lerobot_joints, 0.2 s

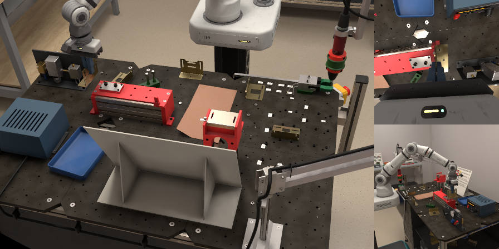R joints 34 43 78 0 59 -31, 584 -361 178, 0 0 -100, -6 -100 0, 1. Torso joints 576. Camera 1741 379 1125, -69 -24 -68, -27 96 -6
{"j1.pos": 34.5, "j2.pos": 43.0, "j3.pos": 78.4, "j4.pos": -0.3, "j5.pos": 58.7, "j6.pos": -30.8, "grip.pos": 1, "t1.pos": 575.8}

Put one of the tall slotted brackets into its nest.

{"j1.pos": 30.0, "j2.pos": 37.3, "j3.pos": 84.3, "j4.pos": 0.3, "j5.pos": 58.8, "j6.pos": -19.4, "grip.pos": 0, "t1.pos": 575.9}
